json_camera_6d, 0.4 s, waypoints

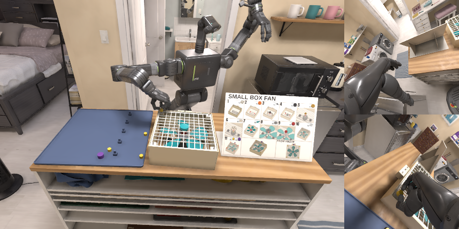R -57 -22 977, -3 84 55, 99 -7 15, 5, tips 17 33 106, 18 60 108, 6 44 66, -10 42 59, -22 41 53. L 499 -456 1089, -3 84 55, -39 -51 76, 96, tips 15 12 123, 21 -106 124, 4 -106 125, -13 -107 122, -28 -104 102. Base. Camera 640, 3 -84 -55
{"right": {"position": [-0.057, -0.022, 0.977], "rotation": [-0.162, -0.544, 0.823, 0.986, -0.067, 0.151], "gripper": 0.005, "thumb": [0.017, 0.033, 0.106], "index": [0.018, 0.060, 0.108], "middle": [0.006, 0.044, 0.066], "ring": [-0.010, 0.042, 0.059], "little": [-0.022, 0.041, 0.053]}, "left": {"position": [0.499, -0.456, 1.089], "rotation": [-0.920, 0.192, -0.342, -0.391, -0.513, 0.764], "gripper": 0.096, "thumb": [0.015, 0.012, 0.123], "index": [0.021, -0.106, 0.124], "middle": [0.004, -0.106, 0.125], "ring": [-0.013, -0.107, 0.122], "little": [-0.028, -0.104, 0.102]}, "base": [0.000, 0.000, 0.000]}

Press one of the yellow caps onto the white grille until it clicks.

{"right": {"position": [-0.057, -0.016, 0.980], "rotation": [-0.163, -0.544, 0.823, 0.986, -0.067, 0.150], "gripper": 0.000, "thumb": [0.017, 0.037, 0.104], "index": [0.019, 0.057, 0.106], "middle": [0.006, 0.044, 0.065], "ring": [-0.010, 0.042, 0.058], "little": [-0.021, 0.041, 0.053]}, "left": {"position": [0.499, -0.455, 1.088], "rotation": [-0.920, 0.193, -0.342, -0.391, -0.513, 0.764], "gripper": 0.096, "thumb": [0.015, 0.012, 0.123], "index": [0.021, -0.106, 0.124], "middle": [0.004, -0.106, 0.125], "ring": [-0.013, -0.107, 0.122], "little": [-0.028, -0.104, 0.102]}, "base": [0.000, 0.000, 0.000]}
